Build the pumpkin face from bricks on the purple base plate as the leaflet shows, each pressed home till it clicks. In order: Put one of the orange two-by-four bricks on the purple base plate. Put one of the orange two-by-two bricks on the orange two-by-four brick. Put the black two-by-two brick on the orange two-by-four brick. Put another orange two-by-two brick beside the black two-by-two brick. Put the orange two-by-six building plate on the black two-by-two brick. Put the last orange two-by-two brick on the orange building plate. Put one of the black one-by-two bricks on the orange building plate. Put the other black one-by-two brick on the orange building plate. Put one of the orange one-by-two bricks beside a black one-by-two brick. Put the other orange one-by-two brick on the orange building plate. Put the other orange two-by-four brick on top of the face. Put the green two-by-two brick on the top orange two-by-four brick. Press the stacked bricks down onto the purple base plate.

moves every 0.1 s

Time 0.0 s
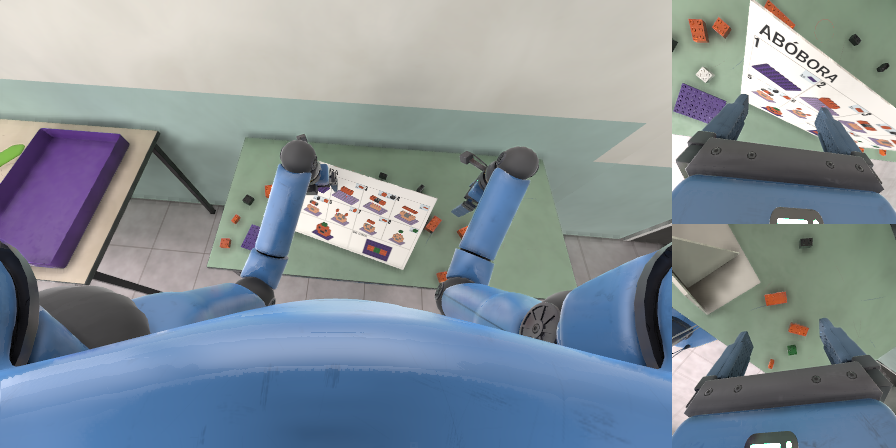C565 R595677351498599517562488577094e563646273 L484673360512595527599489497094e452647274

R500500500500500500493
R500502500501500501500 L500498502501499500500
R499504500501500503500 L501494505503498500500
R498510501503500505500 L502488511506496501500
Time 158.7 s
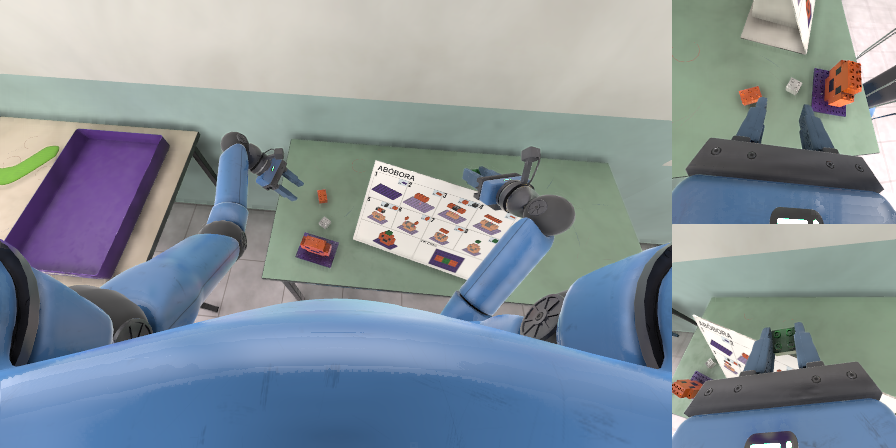C565 R583644353482557580598504520031e553650251 L467690367567571478469500405047e437634301

R445502497501482500500
R445503492500482500500
R445503488499482501500
R446503485498482501500
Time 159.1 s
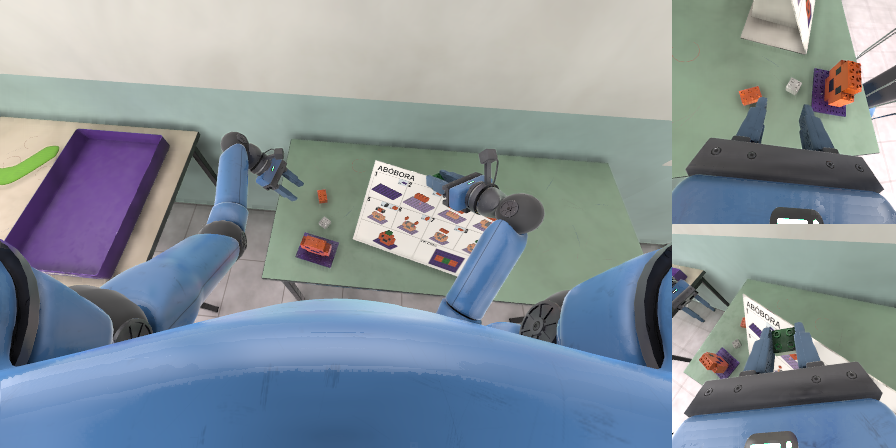C565 R558646349461558572589504545031e549650245 L467690367567571478469500405047e437634301

R447505484499483500500
R447508484499483500500
R448511485499483500500
R449514485499484500500
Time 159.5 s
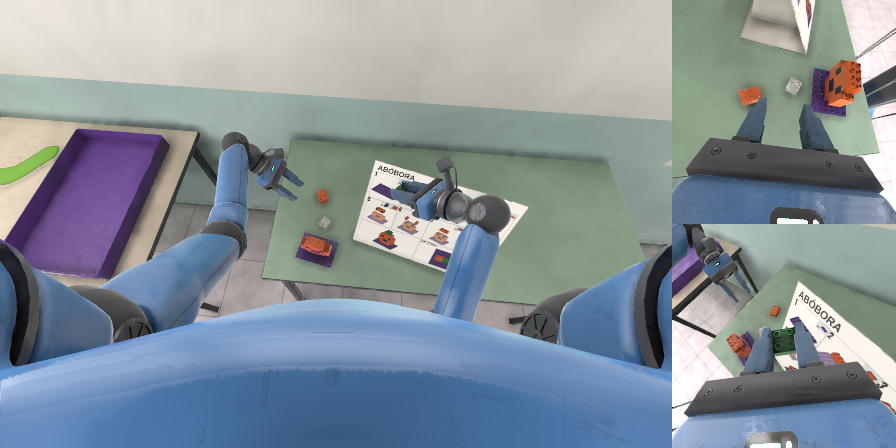C565 R535650343445559559575504566031e548650239 L467690367567571478469500405047e437634301

R450518486499485500500
R452522487499486500500
R454525488500487499500
R456529488501487499500
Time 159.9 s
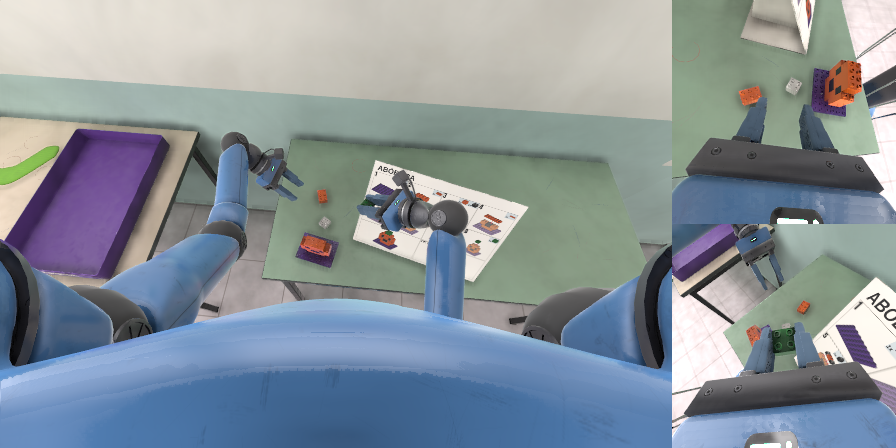C565 R514659337435561546560504580031e550649235 L467690367567571478469500405047e437634301

R458532489501488499500
R459533490501489499500
R459533490501489499500
R459533490501489499500
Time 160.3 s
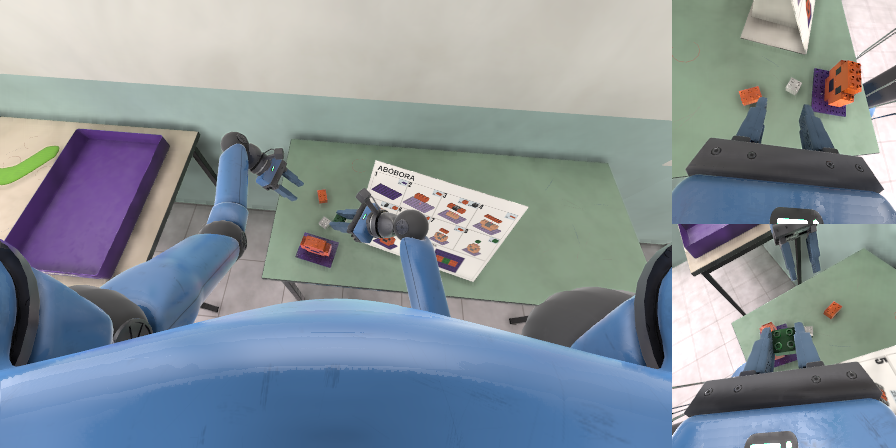C565 R495674332429561535545502589031e554649234 L467690367567571478469500405047e437634301

R460534491501490499500
R462533491501490500500
R470530493501492500500
R480528495500495500500
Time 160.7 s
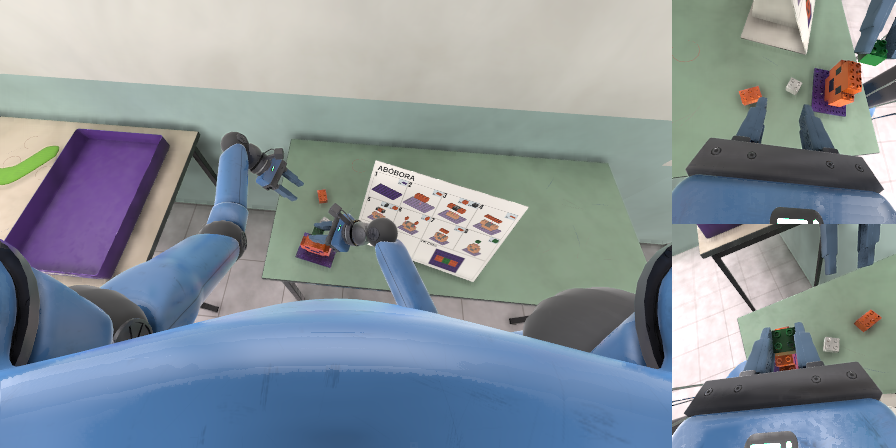C565 R480688329425561526533500594031e555650239 L467690367567571478469500405047e437634301

R491522498500498500500
R498514500
R500507500
hold
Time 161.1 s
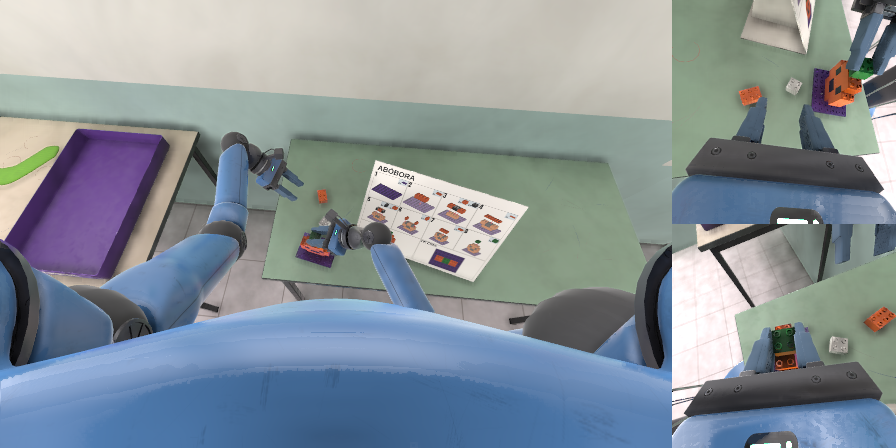C565 R479693328425561525532500595031e554650241 L467690367567571478469500405047e437634301

hold
L500500500
R501499500 L500500499500500500511
R505496499 L502500494
R510493496 L505499487501500500500
R520494493 L508497475502500499500
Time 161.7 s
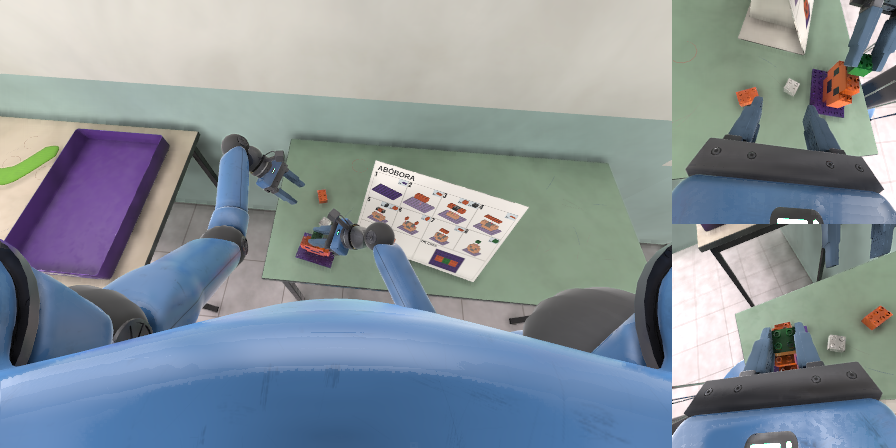C565 R481691328425561525532500595031e555650239 L468690364567571479469501405058e438636298

R529496490 L511496463502500499500
R534497488 L514496455503500499500
R533498488 L516495451504500498500
R524499491 L516497452503500498500
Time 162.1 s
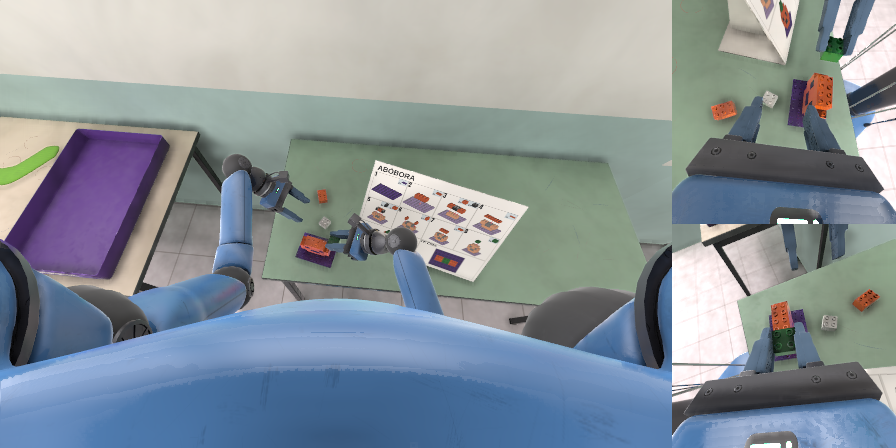C565 R495690323425561525532500595031e555648230 L473689346568571482469506405058e441646276

R515500495 L515500455
R507500498 L514503462501500499500
L513506468
L510509480
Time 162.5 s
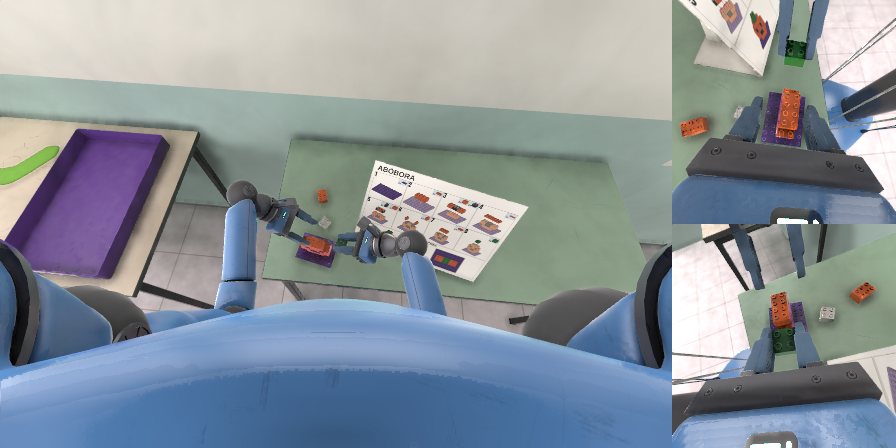C565 R499690322425561525532500595031e554648228 L480690328569571484469509405058e443650258

L506510490
L502506497
L500502499
hold
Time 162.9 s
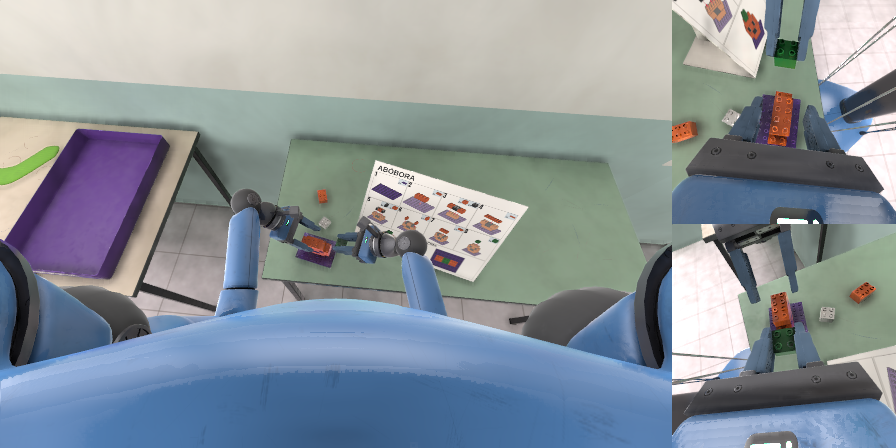C565 R499690322425561525532500595031e554648228 L481693325569570484469509405058e443650255

R500500500 L500500500
hold
L502504500
L503509501
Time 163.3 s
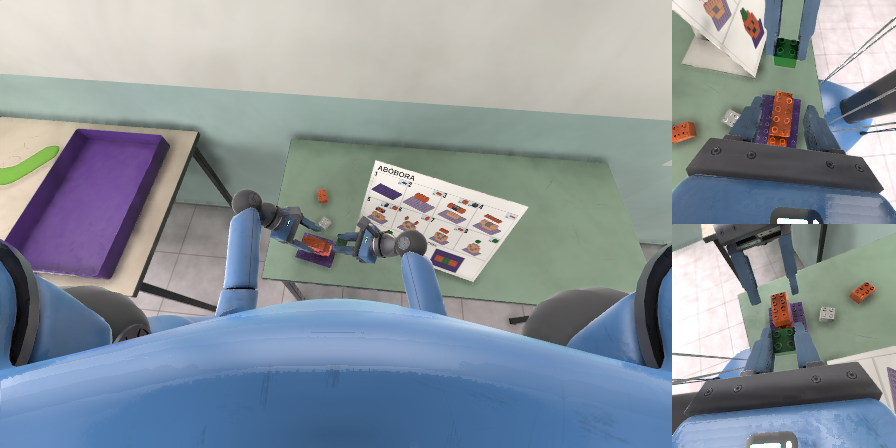C565 R499690322425561525532500595031e554648228 L482694325569570484469508405058e443650255

L504514501
L504516500499500500500
L503513499
L502509499
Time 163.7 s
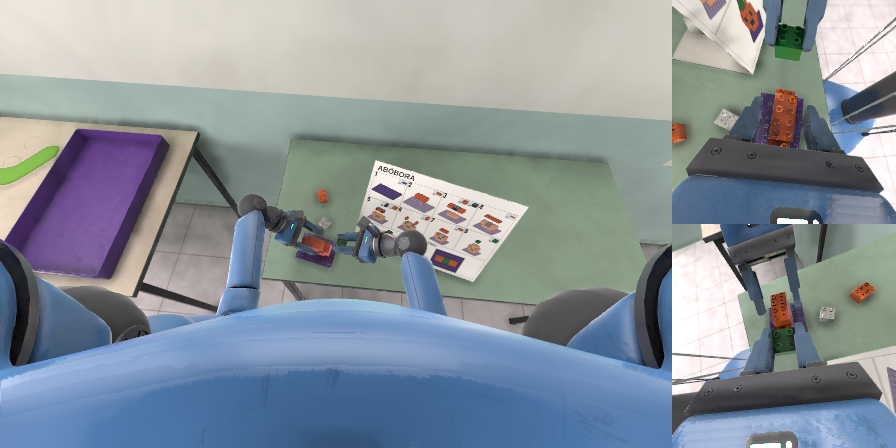C565 R499690322425561525532500595031e554648228 L483700325569570483469508405058e443650256

L501505499
L500502500
hold
L500500500500500500460
L500499500500500500460
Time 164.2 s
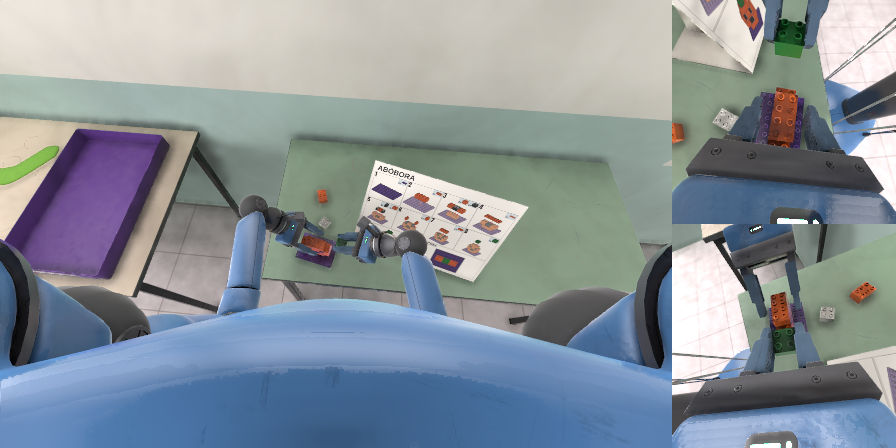C565 R499690322425561525532500595031e554648228 L483701326569570483469508405058e443650256

L500499500500500500460
hold
L500500499500500500460
L500500500500500500466
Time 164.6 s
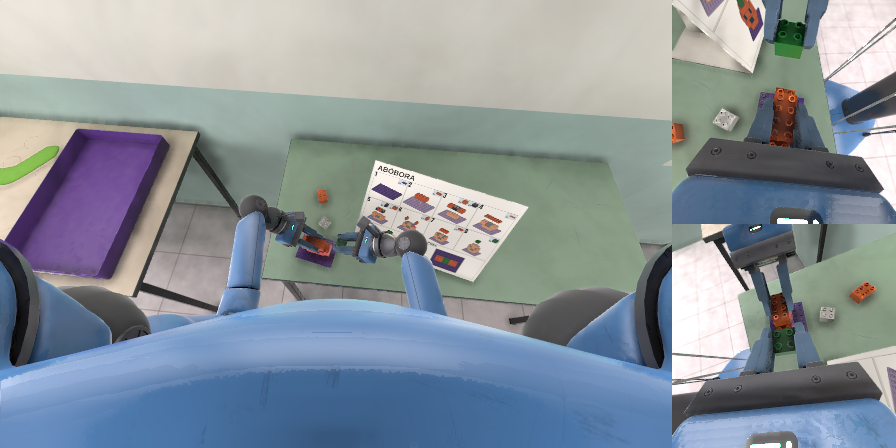C565 R499690322425561525532500595031e554648228 L483701325569570483469508405031e443650256

hold
L501500501498500501500
L501500502496500502500
L501500503495500502500
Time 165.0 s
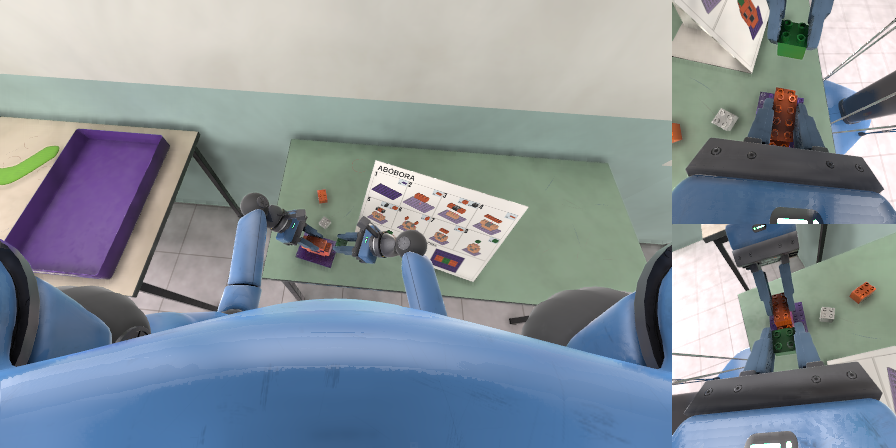C565 R499690322425561525532500595031e554648228 L484701326568571480469504405031e443650258

L501499504495500502500
L501498502
L500497500
L500495500
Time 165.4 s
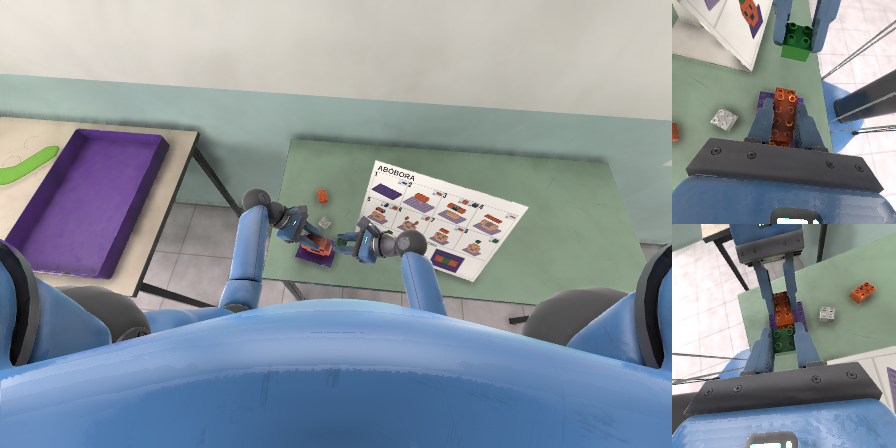C565 R499690322425561525532500595031e554648228 L484700327567571478469500405031e443650260

L500495500
hold
hold
L500499501
hold
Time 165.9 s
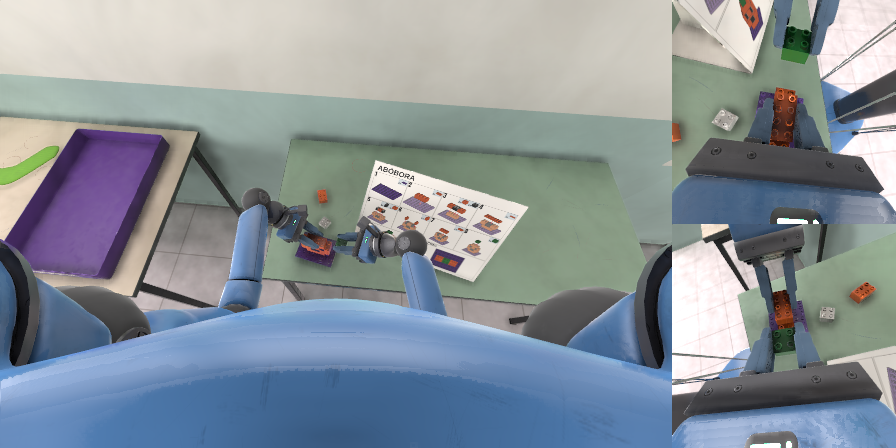C565 R499690322425561525532500595031e554648228 L484699327567571478469500405031e443650260

L500499500
hold
L500500499
L500502500
L500504500
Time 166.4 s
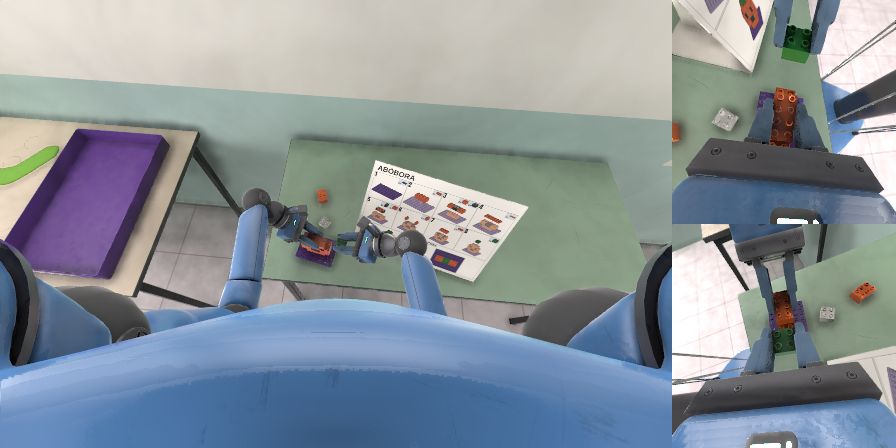C565 R499690322425561525532500595031e554648228 L484700327567571478469500405031e443650260

L500504500
L500503500
L500503500
L501506499
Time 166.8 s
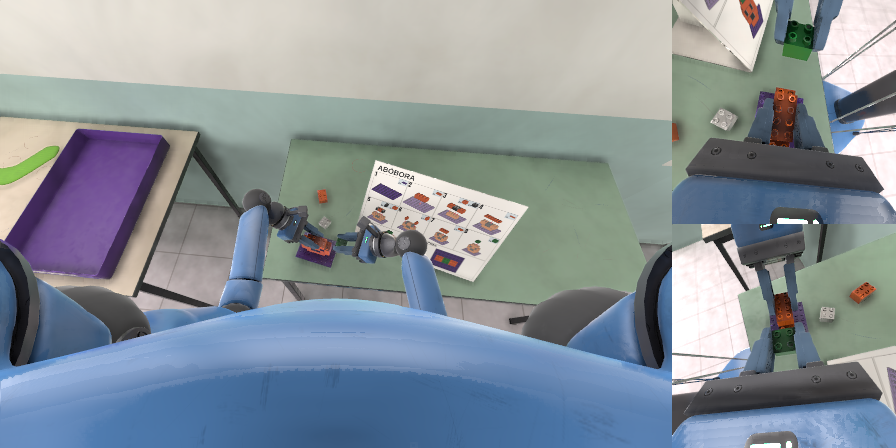C565 R499690322425561525532500595031e554648228 L484701327567571478469500405031e443650261

L502510499500500501500
L502511498
L502511498
L501508498
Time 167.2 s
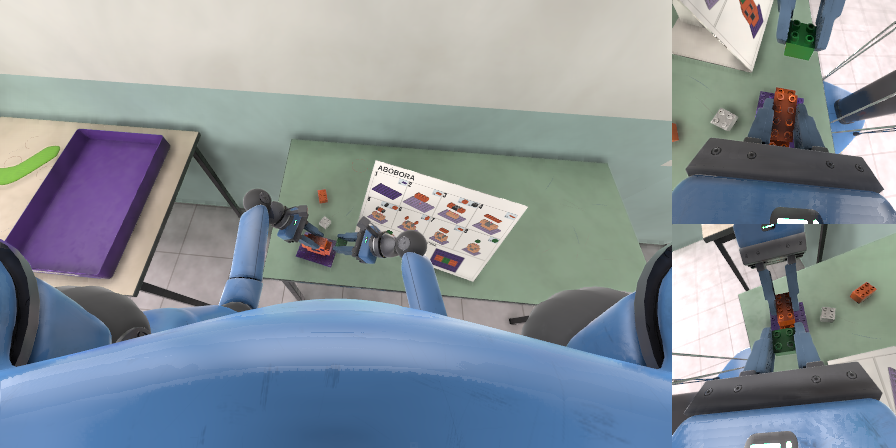C565 R499690322425561525532500595031e554648229 L484701328567570478469500405031e443650262

L500503499500500501500
L500500499
hold
L500500499500500500500
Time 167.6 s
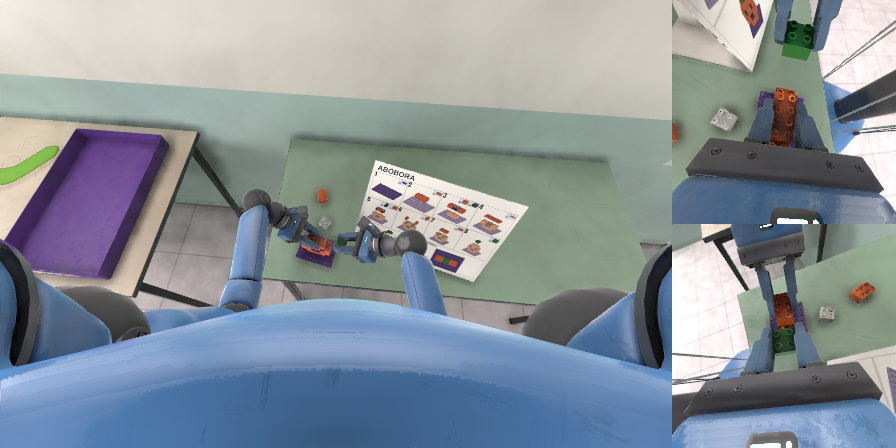C565 R499690322425561525532500595031e554648228 L484701327567571478469500405031e443650260

hold
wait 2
L500500500500500500539
hold
hold
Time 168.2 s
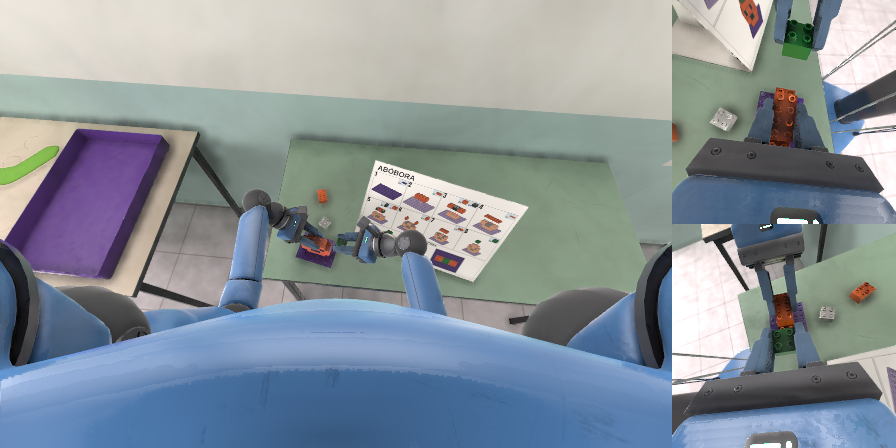C565 R499690322425561525532500595031e554648228 L484701327567571478469500405031e443650260

hold
hold
hold
hold
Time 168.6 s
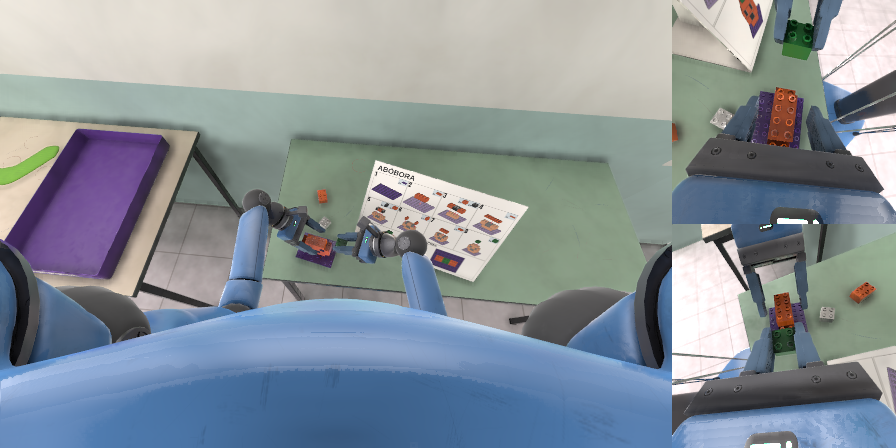C565 R499690322425561525532500595031e554648228 L484701327567571478469500405070e443650260

hold
L499502500
L497507501500500498500
L495514502499500496500
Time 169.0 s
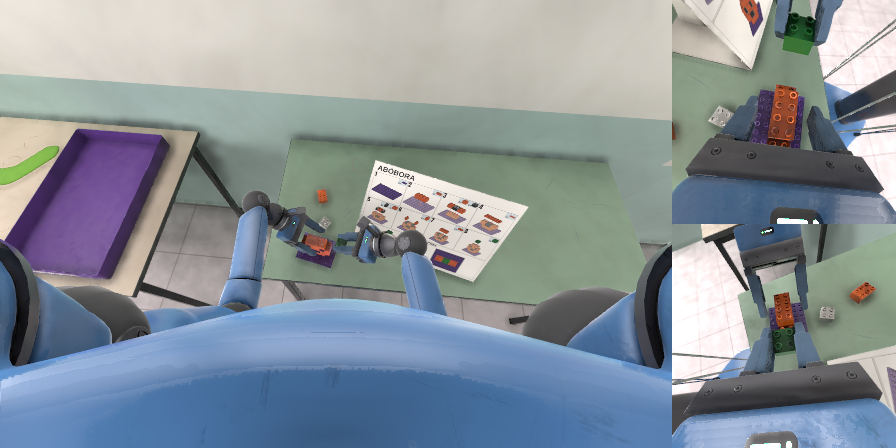C565 R499690322425561525532500595031e554648228 L483703327569569478469500405070e443650261

L494521502498500495500
R497500501 L495524502498500494500
R491500503 L498523501498500493500
R482500507 L500520500498500495500
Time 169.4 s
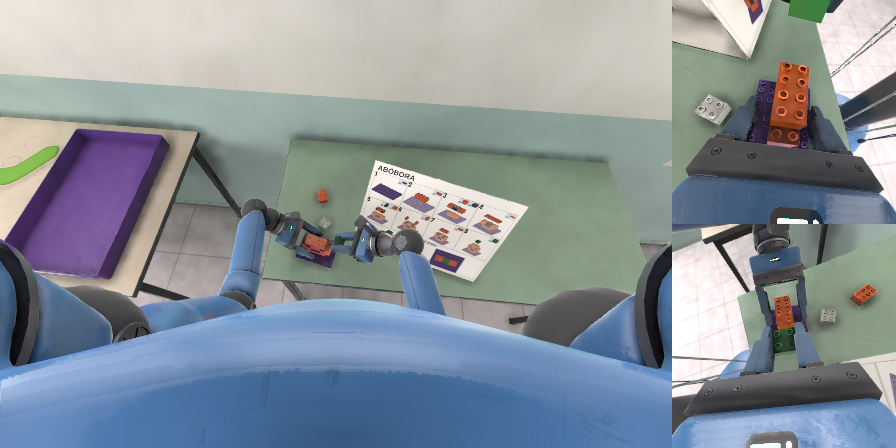C565 R496690323425561525532500595031e554648229 L482714328575561475469500405070e442649267

R472500510 L500513500499500498500
R467501511 L500508500
R467502511 L501506499
R473504509 L501505499
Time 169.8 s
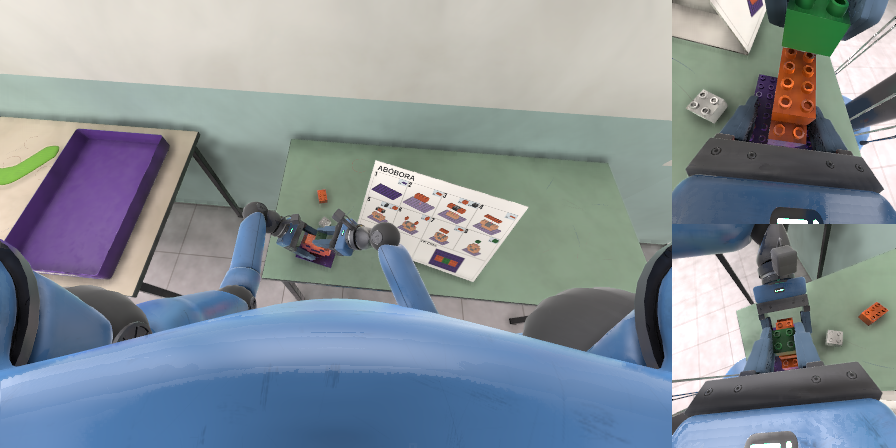C565 R482691328425561525532500595031e555650238 L482717328576560475469500405070e442648270

R483507505 L501505499
R492506503500500500500
hold
R500501501
